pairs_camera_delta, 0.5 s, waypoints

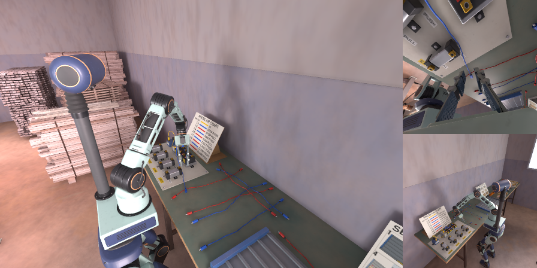R -111 189 1227, 10 99 -1, 98 -10 17, 28. Base. Camera 818, -2 -90 -43

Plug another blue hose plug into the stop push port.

position x=+8 y=+107 z=-68 rotation rx=-22.9 ry=+1.6 rz=-4.5 | base forward=+0 left=+0 turn_left=+0.0
